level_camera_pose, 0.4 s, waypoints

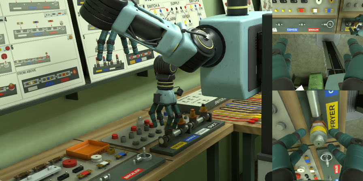R 77 510 1596, -6 100 -6, 68 0 -73, 43, tips 19 -30 131, 19 30 131, -19 29 131, -19 -29 131. L -67 209 1403, 0 100 0, 60 0 80, 112, tips 19 66 131, 19 -66 131, -19 -66 131, -19 66 131. Base. Camera 597, -1 23 97, 100 5 0
R519628649494600494568500427043t500500500i500500500m500500500r500500500 L483552601500600500560500580112t500500500i500500500m500500500r500500500 B500500500

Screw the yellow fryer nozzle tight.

R522628647499600492598500481044i500501500r500501500
